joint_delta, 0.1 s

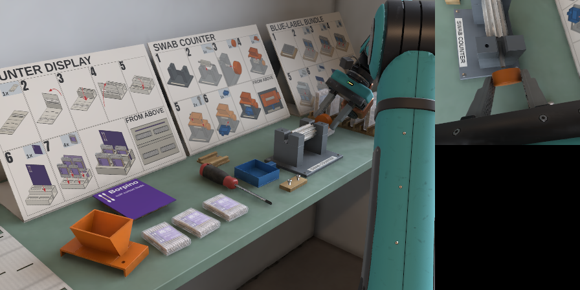R joints 53 27 79 32 98 21, 625 -543 76, 20 62 -76, 93 12 34, 40. Camera -125 416 500, 72 -58 -39, -62 -78 0

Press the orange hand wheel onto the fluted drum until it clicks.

R500499510500492495461
